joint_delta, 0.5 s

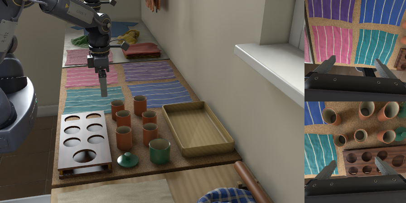R joints -6 32 19 102 -33 60 44, 436 -91 172, 0 0 -100, 0 -100 0, 110. L joints 1 14 -1 98 -21 68 6, 435 286 244, 0 0 -100, 0 -100 0, 110. Torso joints 524. Base. Camera 399 -1222 676, 17 88 -45, 98 -19 -1

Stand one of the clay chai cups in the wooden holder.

R475567486455483487522482 B500500500
